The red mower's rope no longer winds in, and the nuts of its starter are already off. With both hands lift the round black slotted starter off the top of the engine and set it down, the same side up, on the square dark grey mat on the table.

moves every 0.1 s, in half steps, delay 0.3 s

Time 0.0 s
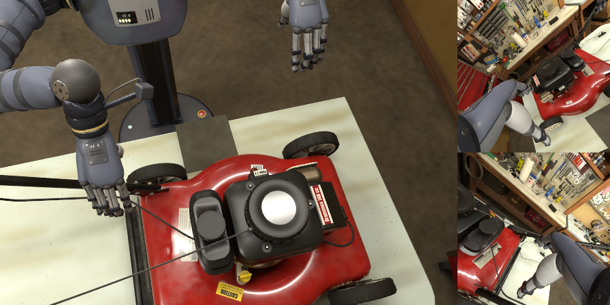C565 R457666311500600500522500403096t515488623i521606624m504606625r487607622l472604602e379651352 L542646383500600500477500597096t515512623i521394624m504394625r487393622l472396602e573623475

hold
Lm500502500
Li498500500m500519499r500511501l500502501
Li496500500m500544485r500542494l502524507
Li495500500m501555462r502563467l506554496
Lm502541456r503551448l507561468
Li498500500m502518469l505539455
Lm501504487l501511465
Lm500501494l500499484
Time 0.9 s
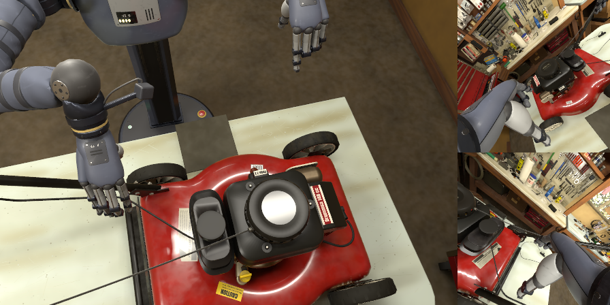C565 R457666311500600500522500403096t515488623i521606624m504606625r487607622l472604602e379651352 L542646383500600500477500597076t515512623i517395624m505447600r488449603l476437606e573623475

Lm500500495r500500495l500499493
Rm500498500
Ri498500500m500481499r500489501l500498501
Ri496500500m500456485r500458494l502476507
Ri495500500m502445462r502437467l506446496
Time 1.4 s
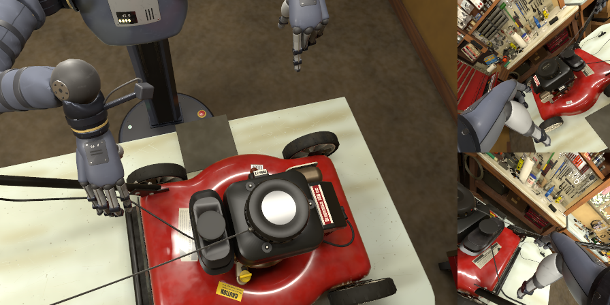C565 R457666311500600500522500403096t515488623i521606624m504606625r487607622l472604602e379651352 L542646383500600500477500597072t515512623i516395624m506456575r490460568l478461560e573623475

Rm502459456r503449447l507439468
Ri498500500m502482469r502476456l505461455
Rl501489465
Rm500499493r500500496l500501484
Rt500501500i500499500r500501495 Lt500499500i500501500
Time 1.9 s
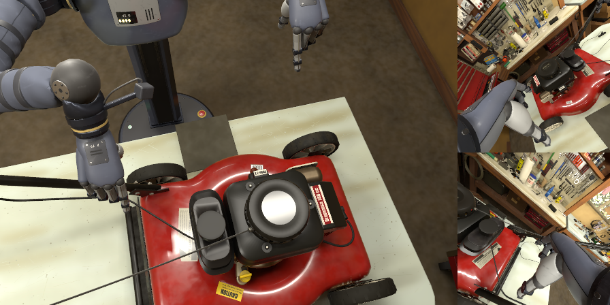C565 R457666311500600500522500403072t515488623i516604624m506546585r490540580l478541587e379651352 L542646383500600500477500597072t515512623i516395624m506456574r490460566l478461559e573623475

R512500498t500505501i500496501r500501496l501500496 L504500486500500503500t500491501i500509501
R530500496502498496500t500506501i500495501 L510502465498498507500t500488501i500512501
R555500491501496492500t500505501i500494501 L520506439496496514500t500493501i500506501
R574502485501494489500t500514503i500485503m500500498r500500498l500500499 L527510417493494519500t500486502i500514502m500500498r500499498l501500499
R585504483501494489500t500504500i500497500m500500499r501500500l500500501 L530516405491494521500t500495500i500506500m500501500r500499500l501500500
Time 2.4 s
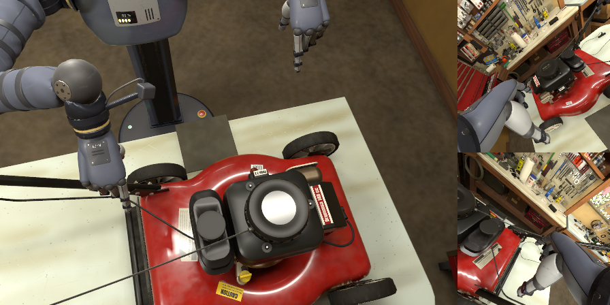C565 R458666311500600500523500403067t515491624i516602625m506544575r490540566l479539560e380650352 L543646381499600500477500597064t515507624i516401625m506456574r490460566l478461559e573623474

R587504485501494489500t500511501i500490501m500500499r500500499l500500499 L531524403491494521500i500503500m500500501
R585504486503494487500t500518500i500482500m500500497r500500497l501500497 L529532407492494522500t500501499i500498499m500500501r500500501l500500501
R582506486503496487500t499496499i499504499m500500501r500500501l501500500 L528538412492494522500t500491500i500510500m500500499r500500499l500500499
R582510486500496487500t500490499l500500501 L526546413490494522500t500499500i499500500m500501500r500501500l500500501
R585516486500494487500r500500502 L526552416490492522500t500501500m500500501l500500501
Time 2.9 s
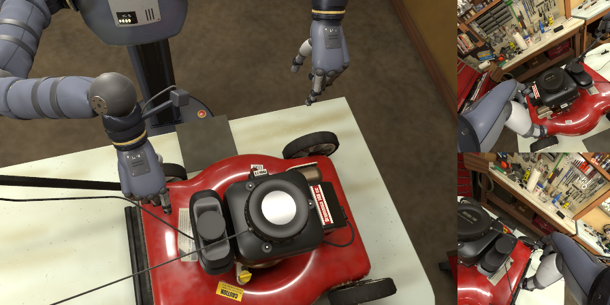C565 R479666307510599502528499404048t515503625i516590626m506544573r490540565l479539559e394650352 L549651358481598494472500596048t515496625i516411626m506457574r490459566l479461559e572619462

R582524486501494489500 L525560421490492522500m500500501l500500501
R579530486501494489500 L524566425491494521500
R575540487501494486500e551508514 L523572431491494521500r500499500
R569550489501494486500e543500514 L521576435491492523500
R558552488501496489500e537500516 L518574443491494521500
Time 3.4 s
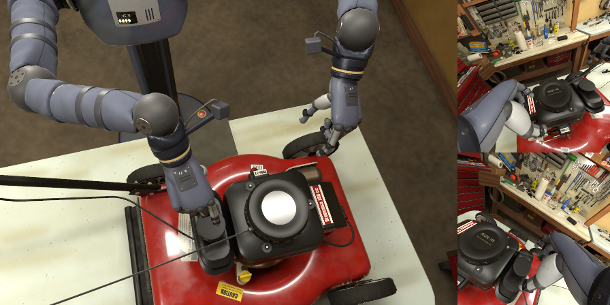C565 R502671303520598505533498405057t515497625i515596625m506544574r490540566l479539559e412651354 L555664335462592486467501594047t515495625i515411626m506457575r490460566l479461560e573622446

R546548490499496490500e532502513 L515568453491494518500
R533542493501498492500e522504510 L512554464493494514500
R522532498501498492500e511504504 L506540476495496509500
R510518499e504502502 L503522487497498505500
R502506499 L499508496
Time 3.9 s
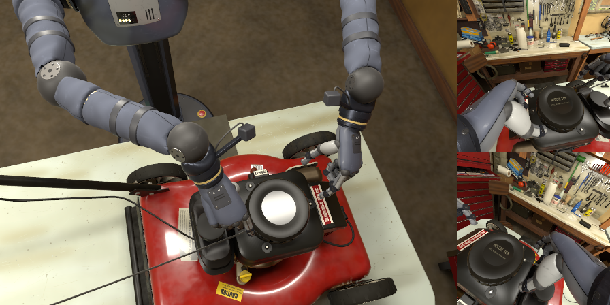C565 R519683300529595507537496407058t515497625i515596625m506544574r490540566l479539559e425652358 L560683319447582478462500592047t515496625i515411626m506457575r490460566l479461560e575634433

hold
L498500501
hold
R500516500 L500516500
R503538500 L497536497
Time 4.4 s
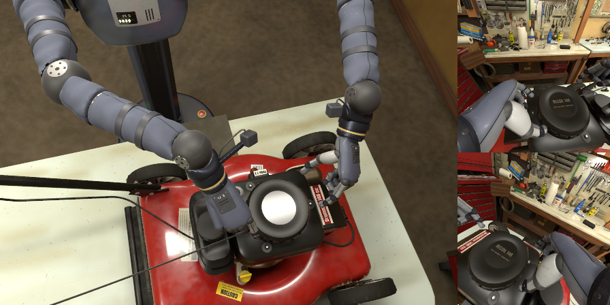C565 R521687300532594508537495407058t515497625i515596625m506544574r490540566l479539559e427652359 L560687316445580476461500592047t515496625i515411626m506457575r490460566l479461560e575638430

R506548500 L493546495
R507544502 L492542494
R509530505 L489530496
R514516507 L486516496
R516504510 L482506494
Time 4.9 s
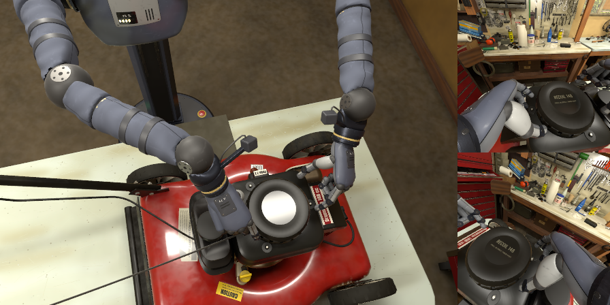C565 R522694300532594508537495407058t515497625i515596625m506544574r490540566l479539559e427656359 L559695316445580476461500592047t515496625i515411626m506457575r490460566l479461560e575641428

R519502510 L478502492
R523500512i502499501 L475500492
R528500515 L472500492t502493500i503508501m500500499r500500499l500500499
R524500516i504493502 L474500491t504491501i503510501m500500497r500500498l500500498
Rt509511502i504485503m500500499r500501499l500500499 Lt507490501r500500497l500500497
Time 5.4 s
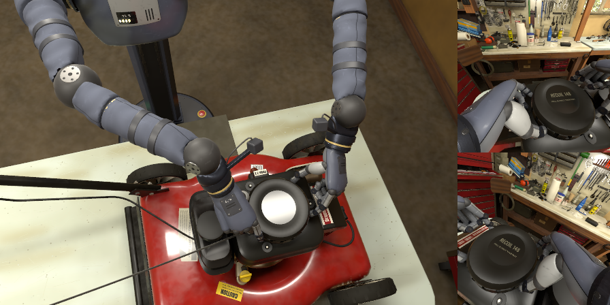C565 R525698301532594507536495407060t514496624i512599624m506544574r490540566l479539559e430658361 L556698314445580476460500592050t513497624i513407625m506457575r490460566l479461560e574641426

Rt512520503i504476503m500500497r500500497l501500497 L478500495t505490501m500500497
Rt513530503i505467503
Rt513527503i504471503m500500497r500500497 Lr500500499
Rt513524503i504474503m501500497r500500497l501501498
Rt514523503m501500497r500500497l501500498
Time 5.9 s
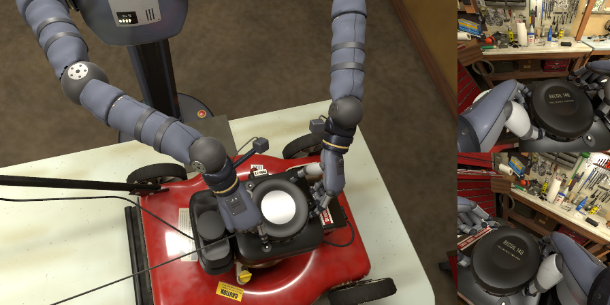C565 R527698301531595507536495407064t507493623i511602623m506544572r490540564l479539558e434658362 L555698314446580476459500591052t509498624i511406624m506457571r490460563l479461557e574640425

R514494514i504475503m500500497r500500497l500500498 L479494494
R514486514m500500497r500500497l500500498 L479488494m500500499l500499499
R514474514t515523503m500500497l500500498 L479476497r499499499
R514462517 L479462497
R513454518t515522503i503477503m500500497r499501498l500501498 L477452498
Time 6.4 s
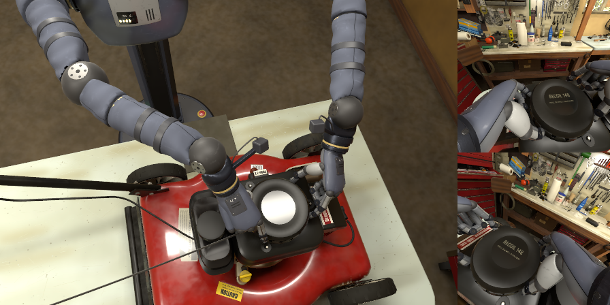C565 R527697301531595508537496407063t508494623i511601623m506544568r491540560l479539554e434658362 L555698313446580476459500591052t508498624i511406624m506457571r491460563l479461557e573640425

R514452517t507522503i505477503 L477450498
R516464516 L479464497
Rt507522503m500501499r500502499l500501499 L483482496
hold
hold
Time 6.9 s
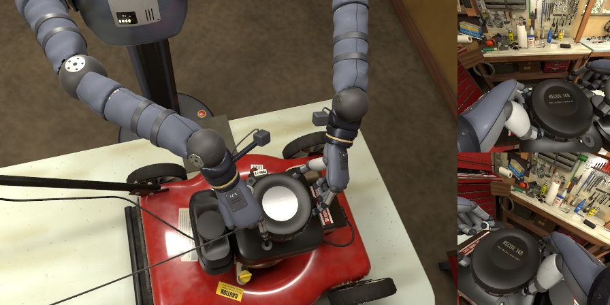C565 R527688301531595507536495407064t507493623i511600624m507544564r490541557l479540552e434653363 L554689313446580476459500591052t507497623i511405624m506457570r490459562l478460556e573636426

hold
Rt509519503r500501499l500501500
Ri504478503
Ri505479503 Le506518498
Le510530499
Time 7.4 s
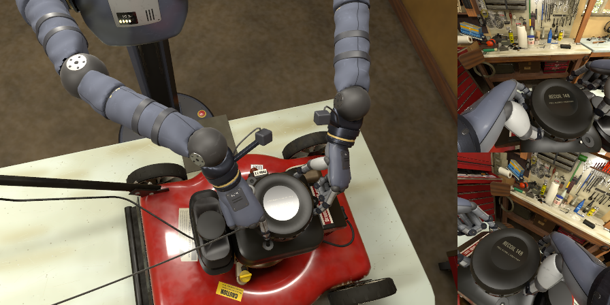C565 R527688301531595507536495407063t506494623i511600624m507545563r490542556l478541551e435653364 L555688313446580476459500591052t507497623i511405624m506457570r490459562l478460556e573636426

Le510532499
R514496520 L480494501
R510494531t509518503i504480503 L472492510
R503494544 L464490522e501482517
R493494560 L454490539e500466528
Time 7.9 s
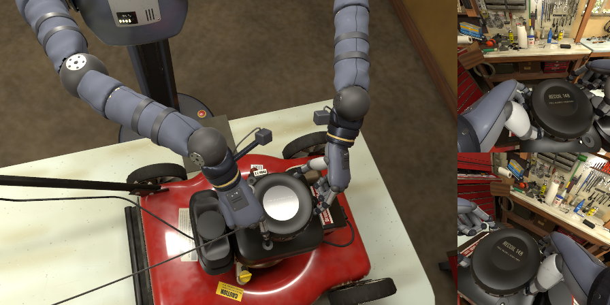C565 R527688301531595507536495407063t506494623i511600624m507545563r490543556l478542551e435652364 L555688313446581476459500591052t507497623i511405624m506457570r490459562l478460556e575640427

R483494577 L447490555e501458541
R475496594500496497500 L440492571500506503500e504464551
R469500607502498499500 L436496582500510503500e507476562
R469504612503500497500 L436500585498512501500e513496565
R469508612503502497500 L436504585498512501500e516512565
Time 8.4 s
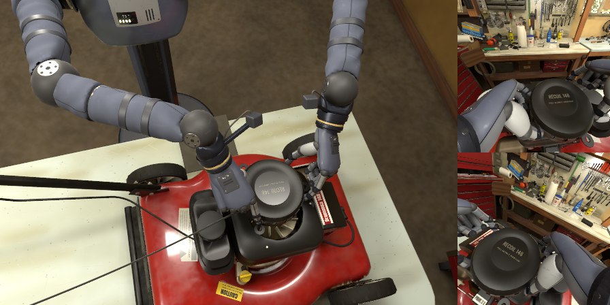C565 R522687311531595506535495406063t504494623i511600624m507545563r490543556l478542551e423650358 L549688324446580476459500591052t506497623i511405624m506457570r490459562l478460556e576635434

R468512611502502499500 L434510584500512503500
R468518608502502499500 L436516582500514503500
R469526607502502499500 L436522582500514503500
R470532604502502499500 L438530581500512503500i504512502
R470538601503502497500e497516497 L439538577500512503500
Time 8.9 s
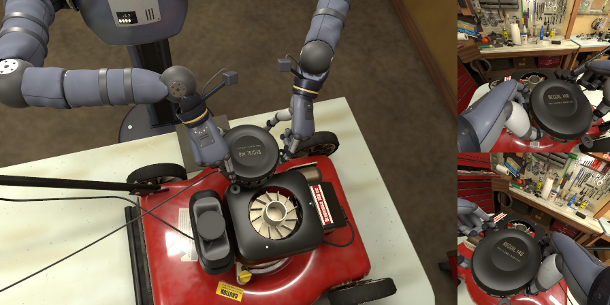C565 R509690336532595504529494404063t503495623i511601624m507545563r490543556l478542551e406646354 L537691347444581479465500594052t505498623i511404624m506457570r490459562l478460556e579634453

R472546597503502497500 L442546574500514503500
R475556592502502499500 L444552570498514504500
R477562585502502499500 L446560566497514503500
R480570579502502499500 L451568562498512501500
R484574574502502499500 L454574557500512503500
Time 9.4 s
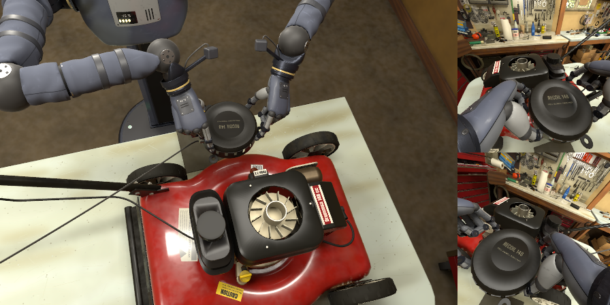C565 R498701360532595502521495402063t503495623i511601624m507545563r490543556l478542551e402648353 L526702367443581484472500596054t503499623i511404624m506457570r490459562l478460556e583652469

R486580567502502499500 L456580550500512503500m500500501r500500501
R488586560500502497500 L459584545500512503500l501501501
R493590553502502496500 L462588539498512504500e479530525
R496590548502502496500 L466592534498512504500
R498592541500504497500 L468594527500512503500
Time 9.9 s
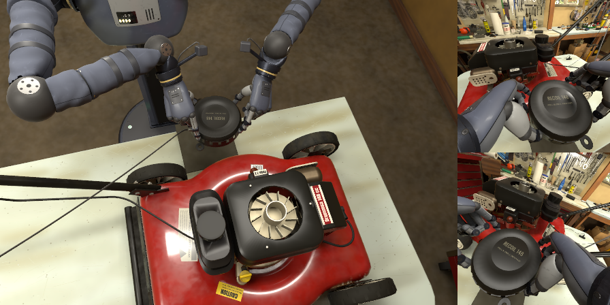C565 R489721377532595500514495401063t503495623i511601623m507545563r490543556l478542551e409658353 L518722382442581488480500598055t503500623i511403624m506457570r490459562l478460556e577683483

R501594536500504497500e518596521 L470594523500512503500
R503596531500502497500e502612527 L471594519500510503500
R505598527500502497500e494606531 L472596516500510503500
R507598520e499582530 L475596513
R509594516e516542523 L476594512
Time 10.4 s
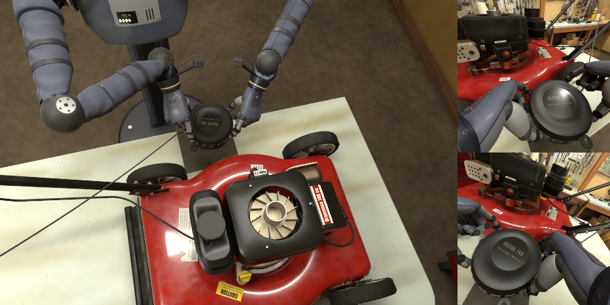C565 R485747386532595497507495400063t503495623i511601624m507545563r490543556l478542551e416678356 L514747389441581493488500599055t503500623i511403624m506457571r490459563l479461557e573691488

R510582512e535510517 L479586510
R513568510e544496515 L481572505
R514556507e538498515 L481558503
R514542504e532500513 L480544501
R514528504e525500511 L480532501
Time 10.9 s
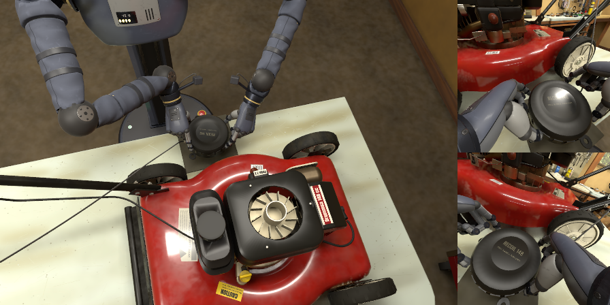C565 R483772390532595497505495400063t504495623i511601624m507545563r490543556l478542551e417695363 L512772392441581495490500600055t503500623i511403624m506457571r490459563l479461557e568702487

R515518506e518500509 L480522501
R515510506e514500507 L480512501
R515504506 L480506501
hold
hold
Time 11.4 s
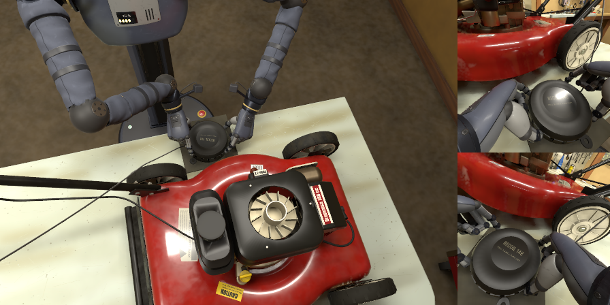C565 R483782390532595497505495400063t504495623i511601624m507545563r490543556l478542551e424696365 L512782392441581495490500600055t504500623i511403624m506457571r490459563l479461557e566706484

hold
hold
hold
hold
hold
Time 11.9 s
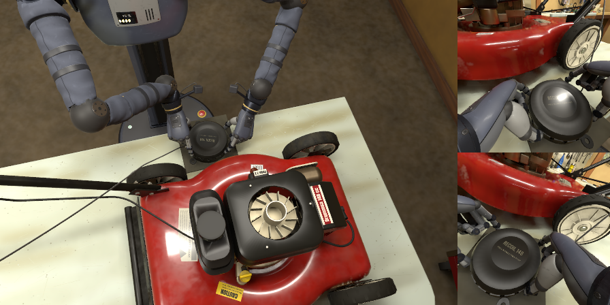C565 R483783390532595497505495400063t504495623i511601624m507545563r490543556l478542551e424696366 L512783392441581495491499600055t504500623i511403624m506457571r490459563l479461557e566707484

hold
hold
R503498503t507511503i503486503e507492499 L494500502t507492502i503508502
R488500502t502503501i501497501e507484496 L508500504t502498500i501502500
R479498500t499499500i500502500e505482493 L518500503t499501500i500499500
R473492499t498496499i499505499e501482492 L525494502t498504499i499496499
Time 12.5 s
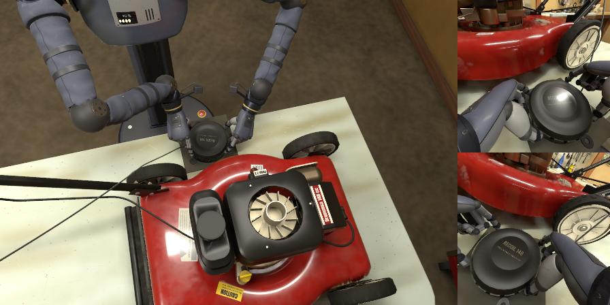C565 R483783390532595497505495400063t505495623i511601624m507545563r490543556l478542551e424696366 L512783392441581495491499600055t504500623i511403624m506457571r490459563l479461557e566707484

R473478499t500494499i500507499m500500501r500499501l500500501e488482486 L525478502t501504500i500497500m500500501r500500501l500500501
R477460498t505497500i502502500m500499505r500498504l500498503e480478483 L523458502t506502501i502500501m500500502r500500502l500500502
R483438499t507499501i503499501m500498507l501498505e462482477 L514436501t508500501i503502501m500500503
R486420499t507500501i503498501m500499507r500499507l501498506e453482475 L511420501t506500501i502503501r500500502
R487412497t505500501i502498501m500500506r500499505e461470475 L510410502t504499501r500501501
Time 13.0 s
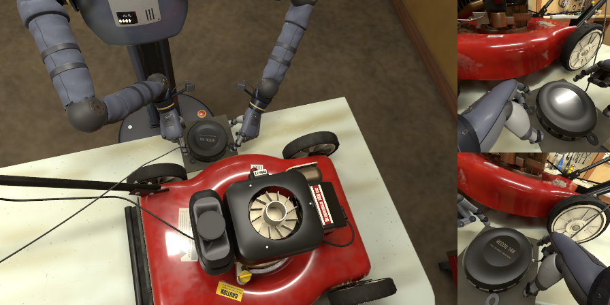C565 R477779390533594498507495400068t505492623i511605623m507545564r490542556l478542551e424691363 L518780393440580495491500600058t506502623i512401624m506457571r490459563l479461557e572699479

R490410498r500500504e475456477 L510410502m500500501l500500501
R492424499t502500500m500500503r500500502l500500502e489456483 L508424501t502500500i501500500
R493440501r500500502e491464486 L506440500i501500500
R496466498m500500501 L500464500t501500500
R499488498
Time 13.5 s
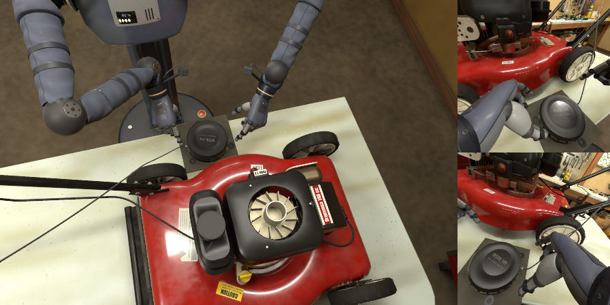C565 R474757389533594497507495400066t514492624i515603625m507543573r490541564l479540558e415684357 L521758393440580495491500600056t514502624i514405625m506457574r490460566l478461559e579679480

Rr500500501l501499501
hold
hold
hold
hold
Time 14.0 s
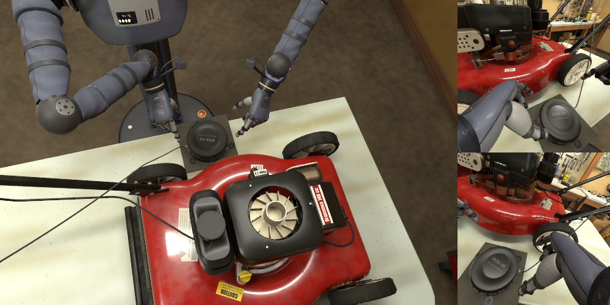C565 R473751389533594497507495400066t514491624i515602625m506543574r490540566l479539560e413679356 L521752393440580495491500600056t515502624i515405625m506457574r490460566l478461560e582669477

hold
hold
hold
hold
hold
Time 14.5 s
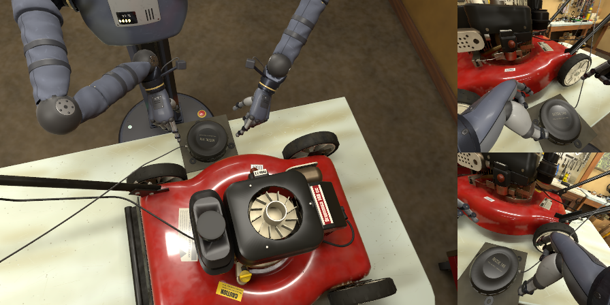C565 R473751389533594497507495400066t514491624i515602625m506543574r490540566l479539560e413679356 L522752393440580495491500600056t515502624i515405625m506457574r490460566l478461560e582669477

hold
hold
hold
hold
hold
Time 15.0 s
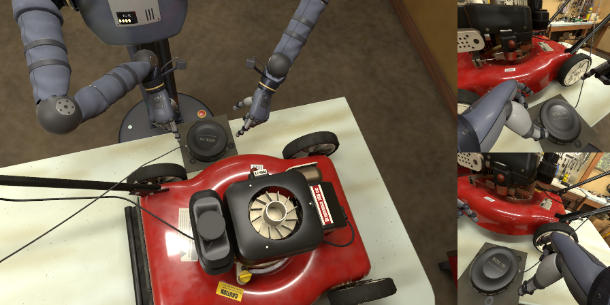C565 R473751389533594497507495400066t514491624i515602625m506543574r490540566l479539560e413679356 L522752393440580495491500600056t515502624i515405625m506457574r490460566l478461560e582669477

done
